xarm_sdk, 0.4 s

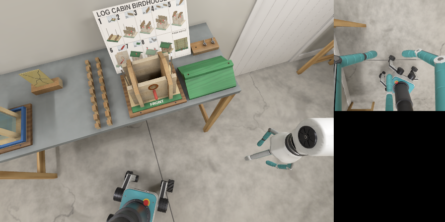R 411 -483 137, 0 0 -100, -100 4 0, 64, tips 0 -38 199, 33 19 199, -33 19 199. Base. Camera 267 -192 792, 35 10 -93, 20 -98 -3
arm.set_servo_cartesian([410.5, -483.1, 137.2, 180.0, 0.1, -92.3])
arm.set_gripper_position(309)
arm.move_thumb(0.0, -37.7, 198.9)
arm.move_index(33.4, 19.2, 199.3)
arm.move_middle(-33.3, 19.2, 199.1)
base.move(0.0, 0.0, 0.0)

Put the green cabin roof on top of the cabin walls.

arm.set_servo_cartesian([410.8, -482.6, 137.6, 180.0, 0.0, -92.3])
arm.set_gripper_position(311)
arm.move_thumb(0.0, -37.8, 198.9)
arm.move_index(33.1, 18.7, 199.3)
arm.move_middle(-33.5, 19.3, 199.1)
base.move(75.2, -38.8, 13.5)
